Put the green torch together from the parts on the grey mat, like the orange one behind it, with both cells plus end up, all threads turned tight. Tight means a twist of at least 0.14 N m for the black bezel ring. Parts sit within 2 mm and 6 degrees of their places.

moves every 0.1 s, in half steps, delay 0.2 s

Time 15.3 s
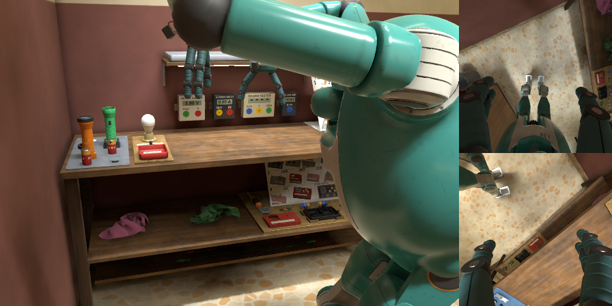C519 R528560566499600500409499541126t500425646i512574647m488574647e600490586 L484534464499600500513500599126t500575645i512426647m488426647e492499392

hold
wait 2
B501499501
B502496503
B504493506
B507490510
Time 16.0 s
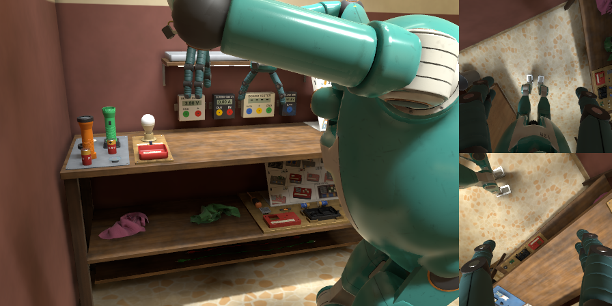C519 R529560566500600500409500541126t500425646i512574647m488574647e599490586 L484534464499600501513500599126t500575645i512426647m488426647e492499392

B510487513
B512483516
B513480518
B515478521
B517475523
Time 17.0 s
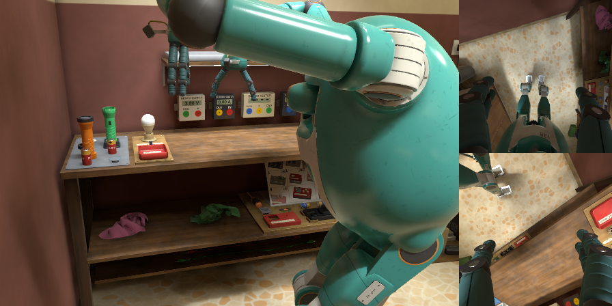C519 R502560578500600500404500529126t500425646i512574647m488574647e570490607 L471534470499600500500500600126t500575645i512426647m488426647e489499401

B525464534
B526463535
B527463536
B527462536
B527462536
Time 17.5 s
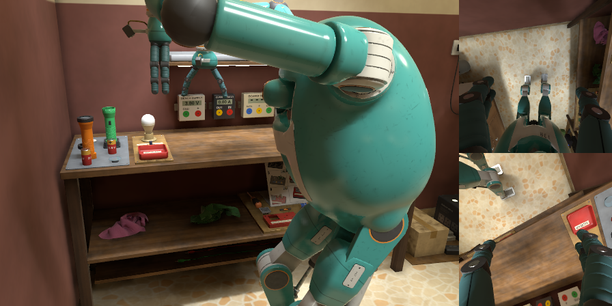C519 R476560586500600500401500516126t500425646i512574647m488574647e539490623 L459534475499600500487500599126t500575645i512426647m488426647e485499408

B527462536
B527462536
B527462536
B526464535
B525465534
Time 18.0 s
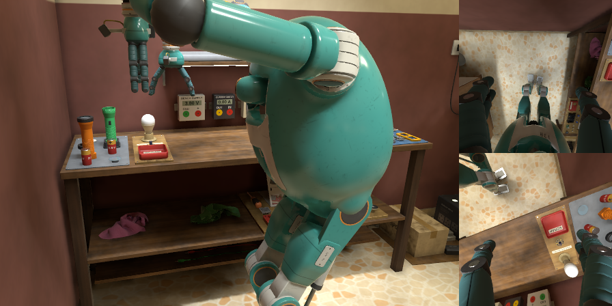C519 R446560590500600500400500503126t500425646i512574647m488574647e503490636 L444534479499600500474500597126t500575645i512426647m488426647e479499416

B523466532
B522468531
B521470529
B520472527
B518474524
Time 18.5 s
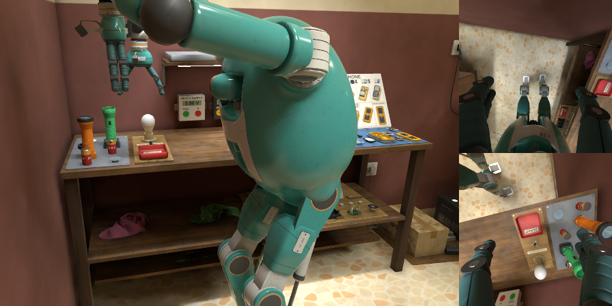C519 R418560591500600500401500490126t500425646i512574647m488574647e469490644 L431534480499600500462500592126t500575645i512426647m488426647e473499422

B516477522
B514479519
B512482517
B510485514
B508488511
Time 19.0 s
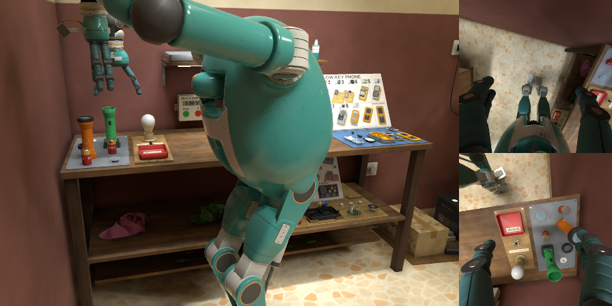C519 R398560589500600500402500481126t500425646i512574647m488574647e445490646 L421534480499600500454500589126t500575645i512426647m488426647e468499426

B506491508
B504495505
hold
hold
hold
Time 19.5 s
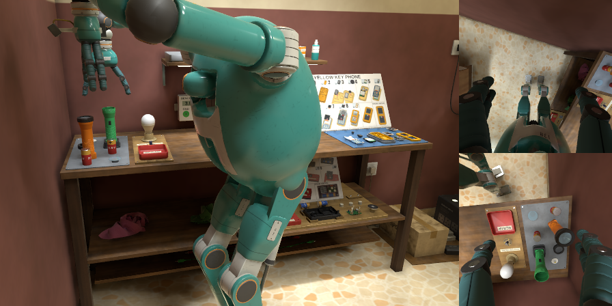C519 R390560588500600500403500477126t500425646i512574647m488574647e434490647 L416534479499600500450500587126t500575645i512426647m488426647e466499428

hold
hold
hold
hold
hold
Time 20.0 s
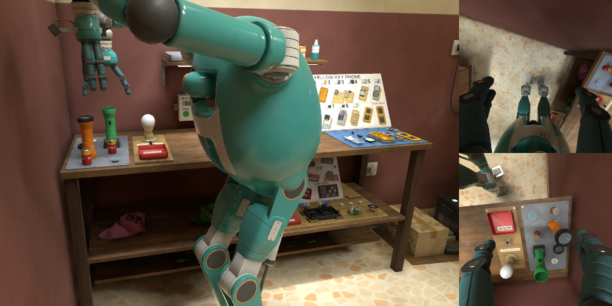C519 R390560588500600500403500477126t500425646i512574647m488574647e434490647 L417534479499600500450500587126t500575645i512426647m488426647e466499427

R490522494t500508500i500492500m500492500
R477546487t500512500i500488500m500488500
R466566483t500511500i500489500m500489500
R459576478t500509499i500490499m500490499
R457582477t500507500i500489500m500489500
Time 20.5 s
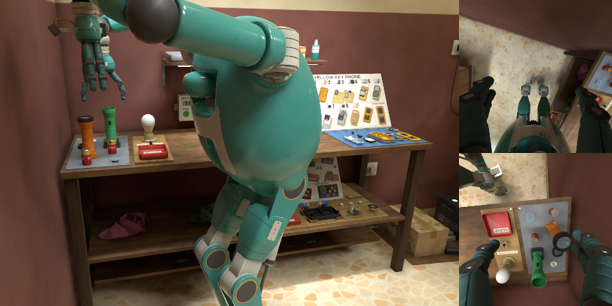C519 R387566586500600500403500477113t500434646i512564647m488564647e430491645 L417534479499600500450500587126t500575645i512426647m488426647e466499427

R459582478t500506500i500489500m500489500
R461582479t500506500i500488500m500488500
R463582479t500507500i500489500m500489500
R467580481t500507500i500489500m500489500
R473574486t500508500i500488500m500488500
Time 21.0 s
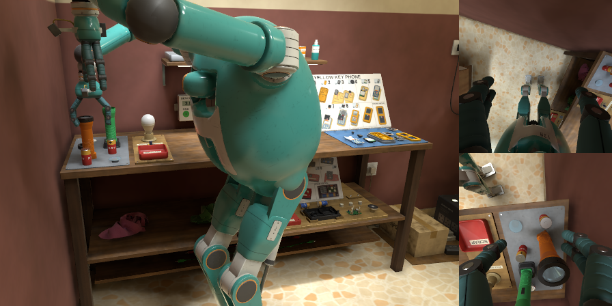C519 R376588580500600500403501477086t500445646i512548647m488548647e416502638 L417534479499600500450500587126t500575645i512426647m488426647e466499427

R482556491t500509500i500488500m500488500
R491538496t500509500i500495500m500495500
R496520499t500509500i500495500m500495500
Rt500510500
Rt500502499i500496499m500496499
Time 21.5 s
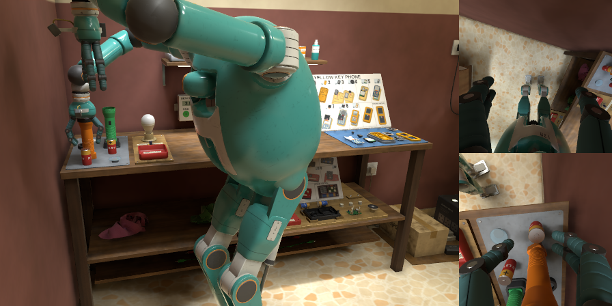C519 R370604577500600500403500477060t500457646i512534647m488534647e408512632 L417534479499600500450500587126t500575645i512426647m488426647e466499427

Rt500511498i500489498m500489498
R500500500t500502500i500499500m500499500
Rt500510498i500494499m500494499
Rt500500501i500505501m500505501
hold
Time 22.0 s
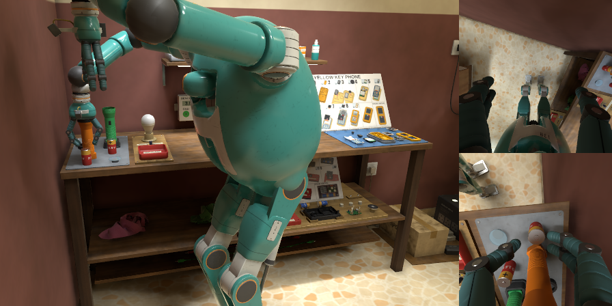C519 R370604577500600500403500477043t500467645i512527646m488527646e408513632 L417534479499600500450500587126t500575645i512426647m488426647e466499427

R500502500t500501501i500502501m500502501e499492497
R500518500t500503500i500496500m500496500
R498534499t500502500i500498500m500498500
R500542500t500504499i500497499m500497499
R501534498t500501500i500501500m500501500
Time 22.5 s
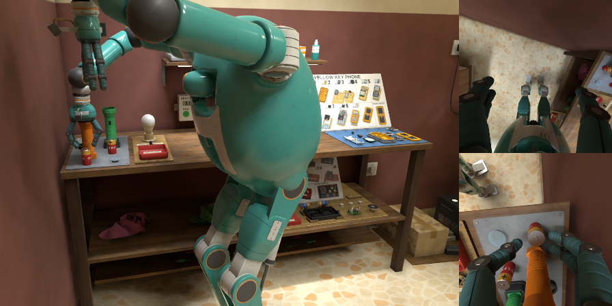C519 R370607577500600500403500477040t500471645i512528647m488528647e407512631 L417534479499600500450500587126t500575645i512426647m488426647e466498428

R500520500t500499500
R500506500
Rt500499500
hold
Rt500504500i500496500m500496500
Ri500495500m500495500
Rt500504500i500495500m500495500
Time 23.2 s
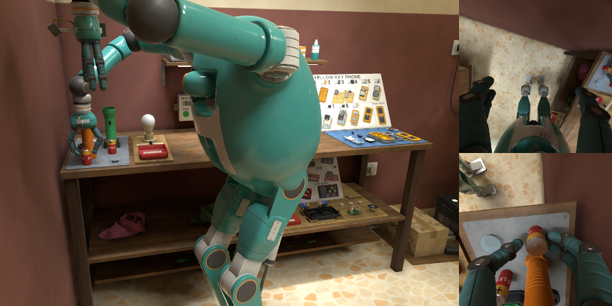C519 R370613577500600500403500477040t500471645i512528647m488528647e406516630 L417534479499600500450500587126t500575645i512426647m488426647e466498428

Rt500504500i500495500m500495500
Rt500504500i500495500m500495500
Rt500500501i500499500m500499500
Rt500503499i500498499m500498499
Rt500507497i500495498m500495498
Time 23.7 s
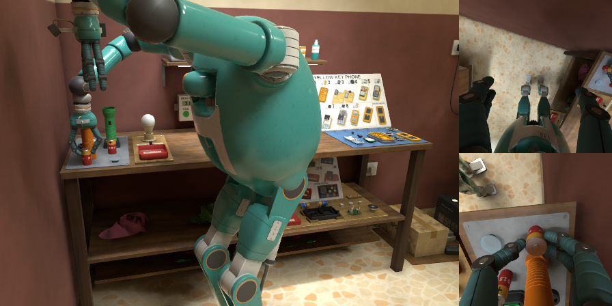C519 R370613577500600500403500477028t500477645i512521647m488521647e406516630 L417534479499600500450500587126t500575645i512426647m488426647e466498427

R500496500500498500500t500510496i500493497m500493497
R500470500500494500500i500494498m500493498
R500440500500488500500t500509497i500493498m500492498
R500416500500478500500
R500402500500470500500
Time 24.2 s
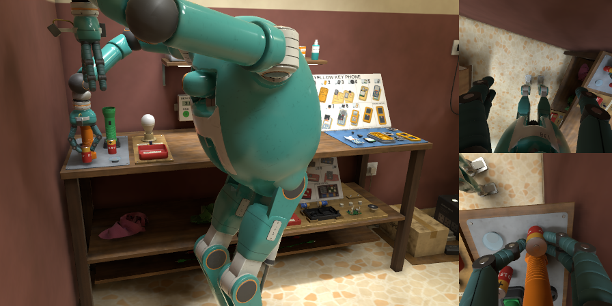C519 R370608577500600500403500474025t500478644i512520646m488521646e407515630 L416534479499600500450500587126t500575645i512426647m488426647e466498427

R500396500500468500500
R501396503500468500500
R501398509501466498500
R502402522501466498500
R504414545500466500500
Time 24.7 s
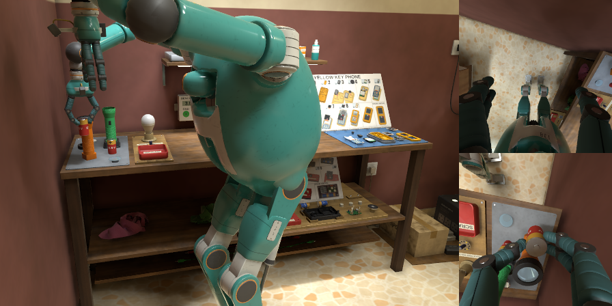C519 R370582578500600500415500448025t500478644i512520646m488520646e412504635 L416534479499600500450500587126t500575645i512426647m488426647e466498427

R507430567502466501500
R508456586502466501500
R508478597500466500500
R507496604500468500500
R509504604502466501500e559480525
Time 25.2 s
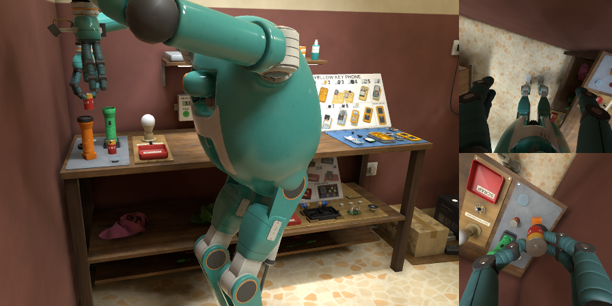C519 R372564594500600500435500424025t500478644i512520646m488520646e424494642 L417534479499600500450500587126t500575645i512426647m488426647e466498427

R512510603503466499500
R509510600502466501500
R510512598502468501500
R508516591502472501500
R507520567502482501500
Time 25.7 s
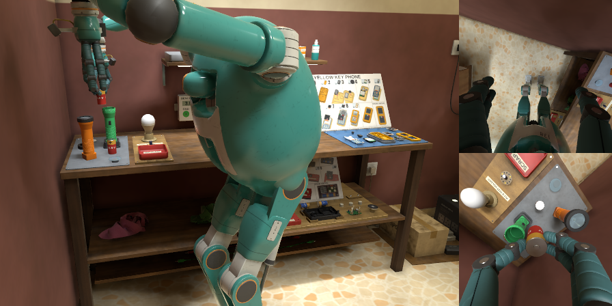C519 R375565622500600500462500408025t500478644i512520646m488520646e440488649 L416534479499600500450500587126t500575645i512426647m488426647e466499427

R504520540
R502514518
R500506506
hold
hold
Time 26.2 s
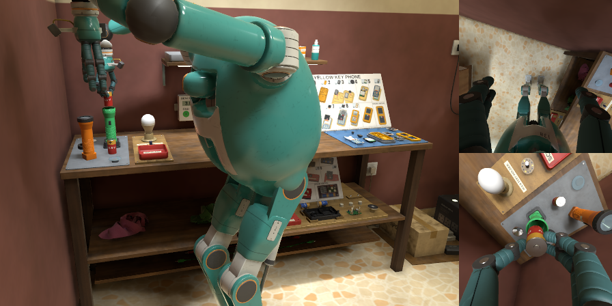C519 R376570635500600500472500404025t500478644i512520646m488520646e445487650 L416534479499600500450500587126t500575645i512426647m488426647e466499427

hold
R501512496
R501528492
R500536494
R499538497
R500536500
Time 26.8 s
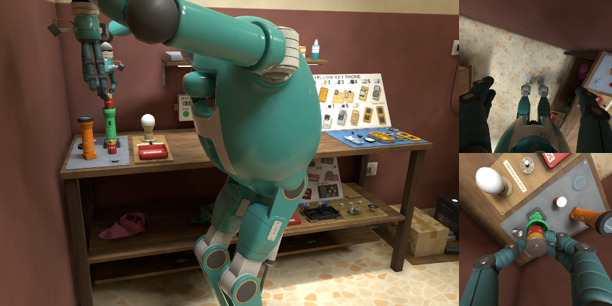C519 R376573634500600501472500404025t500478644i512520646m488520646e443487650 L417534479499600500450500587126t500575645i512426647m488426647e466499427

R500530500
R500516500
hold
R500500500
hold
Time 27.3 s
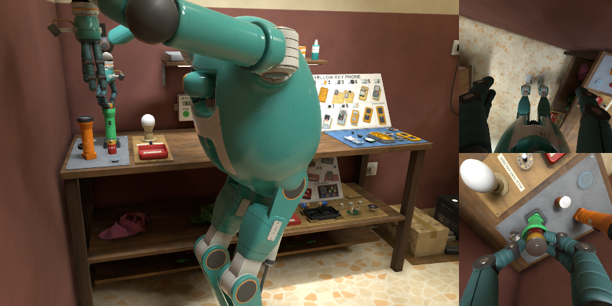C519 R376581634500600501472500404025t500478644i512520646m488520646e440488649 L416534479499600500450500587126t500575645i512426647m488426647e466499427

Rt500507498i500495499m500494498
Rt500502500i500498500m500498500
Rt500499500i500501500m500501500
Rt500498500i500502500m500502500
Rt500498500i500503500m500503500
hold
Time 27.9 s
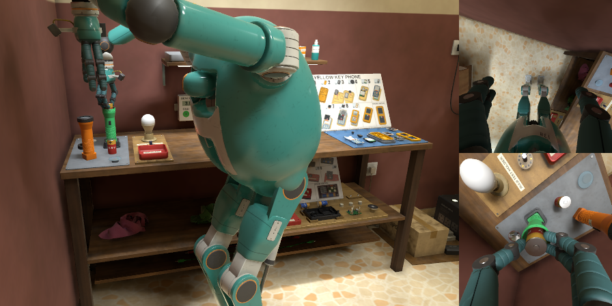C519 R376581634500600500472500404027t500476645i512521646m488521646e440488649 L417534479499600500450500587126t500575645i512426647m488426647e466499427

Ri500502500
Ri500502500m500502500
Rt500499500i500502500m500502500
Rm500502500
Rt500499500
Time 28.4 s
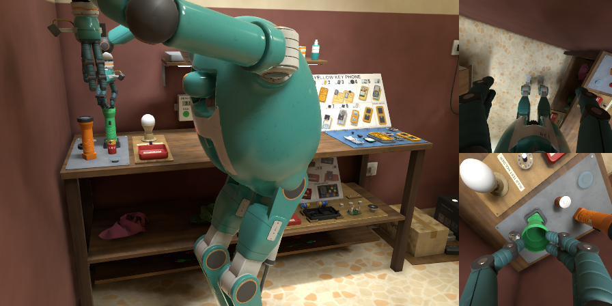C519 R376581634500600501472500404032t500475645i512524646m488525646e440488649 L417534479499600500450500587126t500575645i512426647m488426647e466499427

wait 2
R506482485500486500500t500494500i500506500m500506500
R511464466500470500500
R518468441500454500500
R525488424501442498500
R524518421501438498500
R521546429500436500500
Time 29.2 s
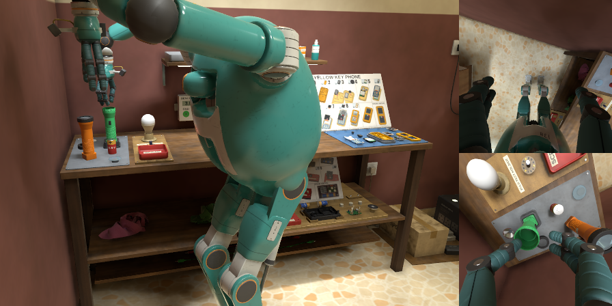C519 R378576627499600500492500400044t500469645i512530646m488530646e442487649 L417534479499600500450500587126t500575645i512426647m488426647e466499427

R515570450500436500500
R510584469500436500500
R506588485500440500500
R503582493500446500500
R501564498500464500500
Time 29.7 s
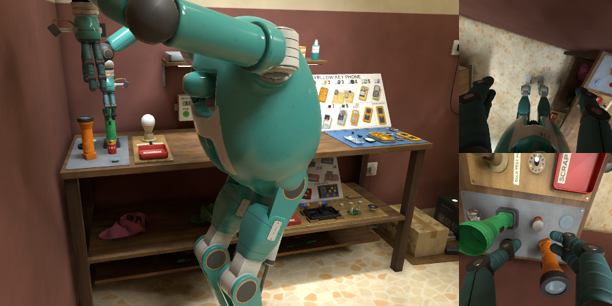C519 R383589611500600501550501413045t500468645i512531646m488531646e434491647 L417534479499600500450500587126t500575645i512426647m488426647e466499427

R500542500500482500500
R500520500499494502500
R500508500
hold
hold
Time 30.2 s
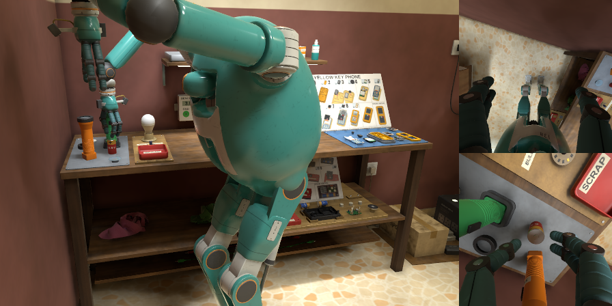C519 R383604610500600500573500431045t500468645i512531646m488531646e427497645 L416534479499600500450500587126t500575645i512426647m488426647e466499427

hold
R500518500t500501500m500499500
R501536503t500504500i500497500m500496500
R501540503t500501500i500500501m500499500
R499534502t500505500i500496500m500496500
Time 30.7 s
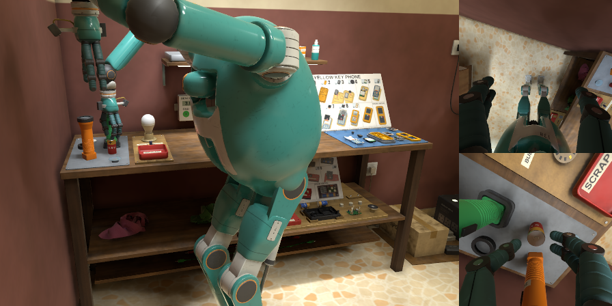C519 R384607610500600500573500431045t500469645i512531646m488531646e426497645 L417534479499600500450500587126t500575645i512426647m488426647e466499427

R500520500t500500501i500498500m500499500
Rt500503500i500497500m500497500
Rt500499500i500500501m500501500
Rt500499500i500501500m500501500
Rt500504500i500496500m500496500
Ri500494500
Rt500505500
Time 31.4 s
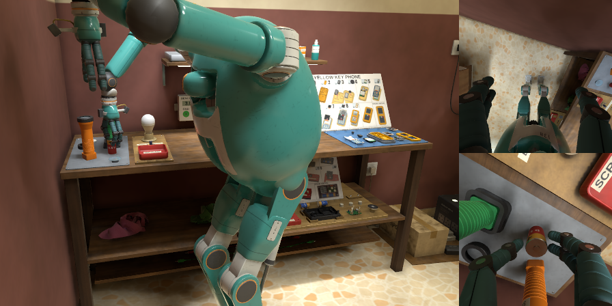C519 R384613610499600500573501431039t500472645i512528647m488528646e423501644 L417534479499600500450500587126t500575645i512426647m488426647e466499427

Rt500505500i500495500m500496500
Ri500496500m500496500
Rt500503499i500497499m500498500
Rt500507497i500495498m500495498
Rt500510496i500493497m500492497
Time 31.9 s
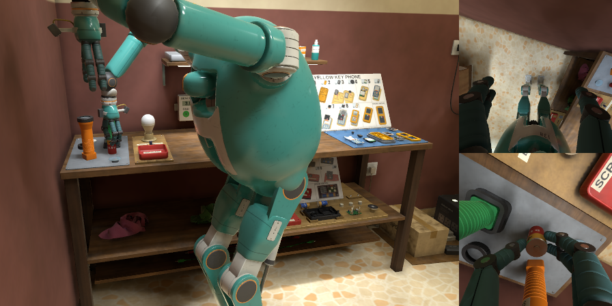C519 R384613610499600500573501431027t500478646i512521647m488523647e423501644 L417534479499600500450500587126t500575645i512426647m488426647e466499427

R500494500
R500468500t500510497i500493498m500491498
R498436499m500492498
R500410500
R501396503501504498500e552466520
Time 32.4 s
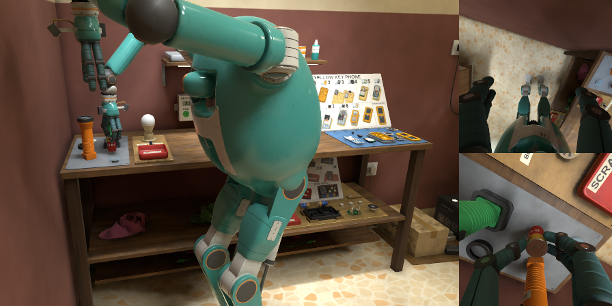C519 R383608610499600500573501431024t500479645i512519646m488522646e424499644 L416534479499600500450500587126t500575645i512426647m488426647e466499427

R498396506501522498500e549470517
R496404511498544499500e546476513
R494412526498560499500
R489416534498568499500
R483428549501572498500
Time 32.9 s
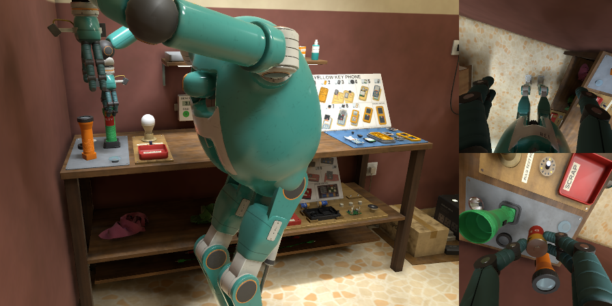C519 R383582612500600500555500417024t500479645i512520646m488522646e437490648 L416534479499600500450500587126t500575645i512426647m488426647e466499427

R478440562501572498500
R477460572500572500500
R478480575500568500500
R483508556500550500500
R490526531500530500500
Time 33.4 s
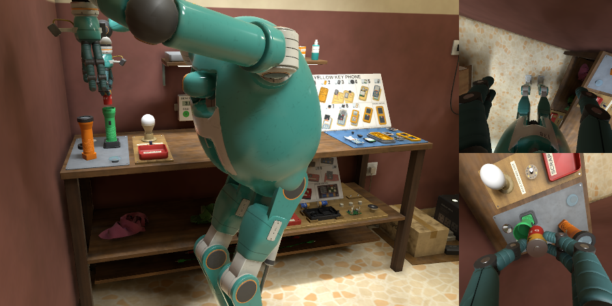C519 R378566628500600500491500400024t500479645i512520646m488522646e445486650 L417534479499600500450500587126t500575645i512426647m488426647e466499427

R496522511
R499508502500504500500
hold
hold
hold
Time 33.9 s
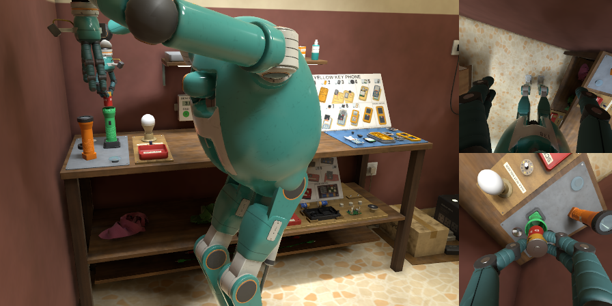C519 R376569634500600500471500404024t500479645i512520646m488522646e444486650 L416534479499600500450500587126t500575645i512426647m488426647e466499427

R498514499
R498530499
R500538500
R500538500
R500534500
R500530500
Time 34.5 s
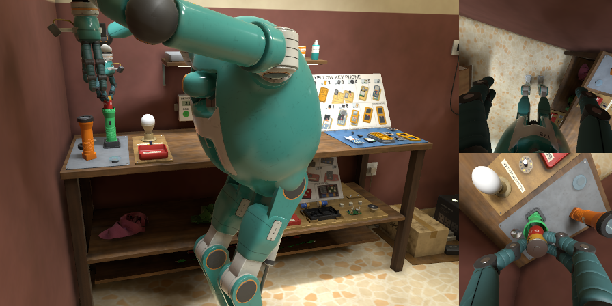C519 R376575634500600500471500404024t500479645i512520646m488522646e442487649 L416534479499600500450500587126t500575645i512426647m488426647e466499427

R500516500
hold
R500500500
Rm500491497
Rt500507498i500495499m500493498
Rt500502500i500498500m500498500
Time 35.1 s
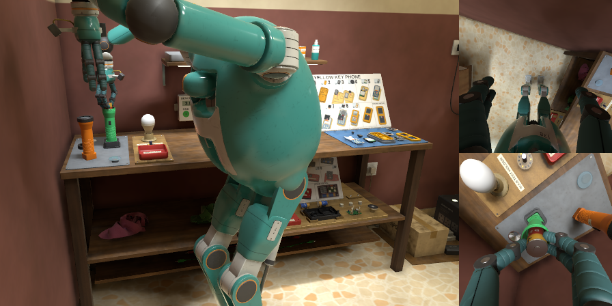C519 R376581634500600500471500404024t500479645i512519646m488522646e440488649 L417534479499600500450500587126t500575645i512426647m488426647e466499427

Rt500499500i500501500m500501500
Rt500498500i500502500m500502500
Rt500497500i500504500m500503500
Rm500503500
Rt500497500i500503500m500502500
Ri500502500
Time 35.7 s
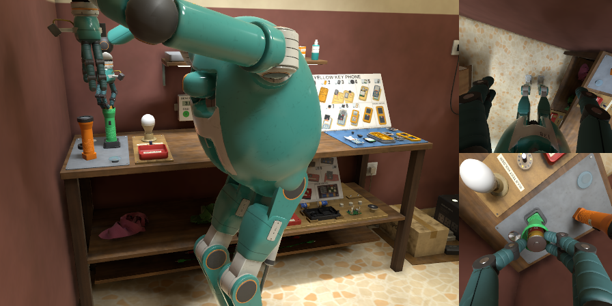C519 R376581634500600500471500404029t500477645i512522646m488524647e440488649 L417534479499600500450500587126t500575645i512426647m488426647e466499427

Rt500498500i500502500
hold
hold
R484480509500514500500
R465464519500530500500
R439488530500546500500
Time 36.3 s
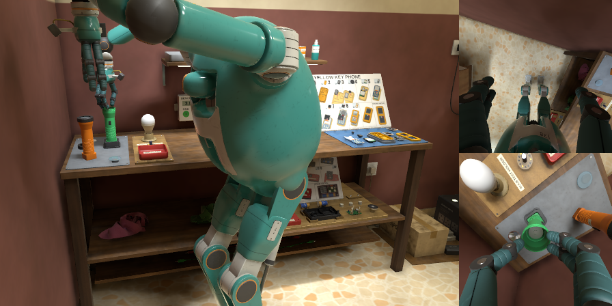C519 R376580634500600500470500405035t500473645i512525646m488526647e440488649 L417534479499600500450500587126t500575645i512426647m488426647e466499427

R421528538500556500500
R420558540500562500500
R429574535500562500500
R444588528500562500500
R458598520499562502500
